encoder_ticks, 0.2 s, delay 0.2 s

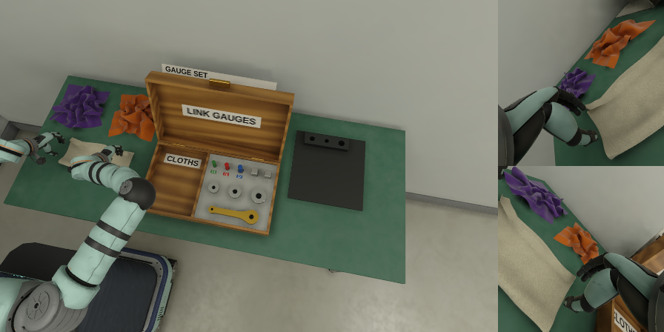R joints 90 42 -98 102 66 -74 119, 519 -69 74, 1 1 -100, 100 0 1, 40, tips 13 13 104, 18 66 105, 3 66 105. L joints 68 57 -75 107 62 -77 99, 527 171 74, 1 0 -100, -100 0 -1, 40, tips 12 -13 105, 18 -66 105, 3 -65 105. Torso joints 298. Base. Camera 200 -653 1107, 35 7 -93, 19 -98 0
3071,2521,929,3213,2798,1204,3405,40,13,13,104,18,66,105,3,66,105,2824,2692,1191,3268,2754,1169,3177,40,12,-13,105,18,-66,105,3,-65,105,298,0,0,2048

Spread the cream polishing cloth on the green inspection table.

3070,2535,906,3342,2781,1118,3536,40,13,13,104,18,66,105,4,66,105,2788,2733,1181,3403,2726,1098,3281,40,13,-13,105,18,-66,105,3,-66,105,298,0,0,2048
